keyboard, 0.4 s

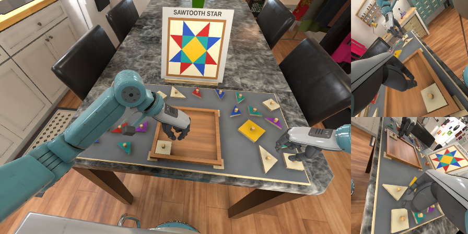R 332 439 210, 0 100 0, -72 0 69, 10, tips 15 29 124, 15 65 125, 6 43 74. L 4 434 264, 3 100 0, -100 3 -1, 0, tips 15 -37 125, 16 -56 126, 6 -43 74. Base. Camera 1417, 0 78 62, 100 0 0

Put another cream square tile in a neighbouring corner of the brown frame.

R> d38 f9 s4 q1 L> d27 f3 s21 e3
